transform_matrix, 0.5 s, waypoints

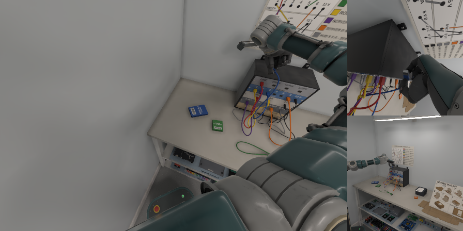R 393 -642 279, -52 -19 -83, 34 -94 0, 0, tips 18 37 105, 19 55 108, 6 45 63, -10 43 56, -22 42 51. Base. Camera 119 -34 632, 53 -21 -82, -37 -93 0
matrix: 0.781 0.341 -0.523 0.393 0.285 -0.940 -0.187 -0.642 -0.555 -0.003 -0.832 0.279; gripper: 0.000; thumb: 0.018 0.037 0.105; index: 0.019 0.055 0.108; middle: 0.006 0.045 0.063; ring: -0.010 0.043 0.056; little: -0.022 0.042 0.051
base: 0.000 0.000 0.000

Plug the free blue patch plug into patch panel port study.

matrix: 0.736 0.265 -0.622 0.410 0.198 -0.964 -0.177 -0.651 -0.647 0.008 -0.762 0.272; thumb: 0.020 0.052 0.097; index: 0.023 0.039 0.097; ring: -0.010 0.043 0.055; little: -0.021 0.041 0.052
